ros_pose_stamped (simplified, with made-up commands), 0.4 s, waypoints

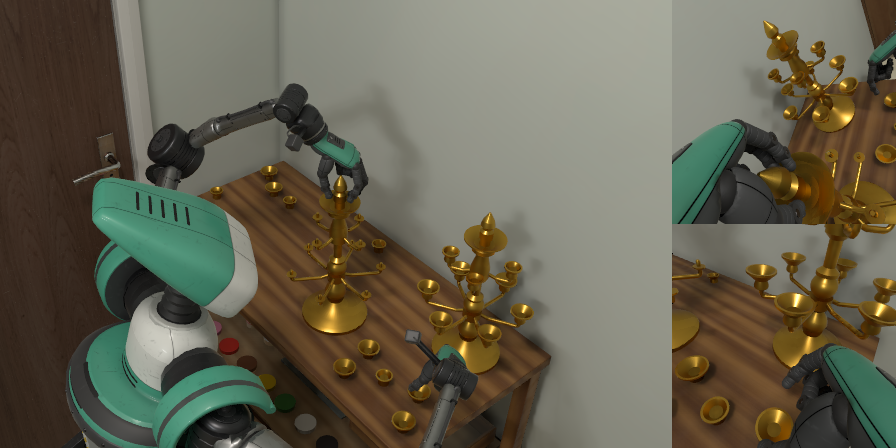R 534 -122 78, -22 45 -86, 88 48 3, 38, tips 15 11 125, 15 83 125, 6 44 74, -10 40 66, -21 39 60. L 489 187 334, 0 0 -100, -86 51 0, 29, tips 16 -24 125, 24 -68 125, 6 -68 125, -10 -40 63, -21 -39 57. Base. Camera -166 -1066 1336, 36 71 -61, 90 -43 4
right_pose: {position: {x: 0.5345, y: -0.1215, z: 0.0780}, orientation: {x: -0.488, y: -0.833, z: -0.144, w: 0.217}}
right_gripper: {position: 0.0376}
right_thumb: {thumb_x: 0.0152, thumb_y: 0.0106, thumb_z: 0.1246}
right_index: {index_x: 0.0151, index_y: 0.0829, index_z: 0.1254}
right_middle: {middle_x: 0.0061, middle_y: 0.0435, middle_z: 0.0742}
right_ring: {ring_x: -0.0098, ring_y: 0.0404, ring_z: 0.0664}
right_little: {little_x: -0.0213, little_y: 0.0392, little_z: 0.0597}
left_pose: {position: {x: 0.4891, y: 0.1869, z: 0.3343}, orientation: {x: -0.497, y: 0.868, z: -0.001, w: 0.002}}
left_gripper: {position: 0.0288}
left_thumb: {thumb_x: 0.0157, thumb_y: -0.0245, thumb_z: 0.1245}
left_index: {index_x: 0.0242, index_y: -0.0683, index_z: 0.1254}
left_middle: {middle_x: 0.0061, middle_y: -0.0683, middle_z: 0.1248}
left_ring: {ring_x: -0.0097, ring_y: -0.0396, ring_z: 0.0625}
left_little: {little_x: -0.0211, little_y: -0.0391, little_z: 0.0569}
base: {forward: 0.0000, left: 0.0000, turn_left: 0.000}

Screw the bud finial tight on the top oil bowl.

right_pose: {position: {x: 0.5345, y: -0.1216, z: 0.0780}, orientation: {x: -0.488, y: -0.833, z: -0.144, w: 0.217}}
right_gripper: {position: 0.0374}
right_thumb: {thumb_x: 0.0152, thumb_y: 0.0105, thumb_z: 0.1246}
right_index: {index_x: 0.0152, index_y: 0.0829, index_z: 0.1254}
right_middle: {middle_x: 0.0061, middle_y: 0.0435, middle_z: 0.0743}
right_ring: {ring_x: -0.0098, ring_y: 0.0405, ring_z: 0.0664}
right_little: {little_x: -0.0209, little_y: 0.0385, little_z: 0.0596}
left_pose: {position: {x: 0.4878, y: 0.1862, z: 0.3348}, orientation: {x: -0.794, y: 0.607, z: 0.000, w: 0.001}}
left_gripper: {position: 0.0226}
left_thumb: {thumb_x: 0.0154, thumb_y: -0.0277, thumb_z: 0.1246}
left_index: {index_x: 0.0232, index_y: -0.0666, index_z: 0.1255}
left_middle: {middle_x: 0.0071, middle_y: -0.0675, middle_z: 0.1252}
left_ring: {ring_x: -0.0097, ring_y: -0.0406, ring_z: 0.0665}
left_little: {little_x: -0.0211, little_y: -0.0391, little_z: 0.0599}
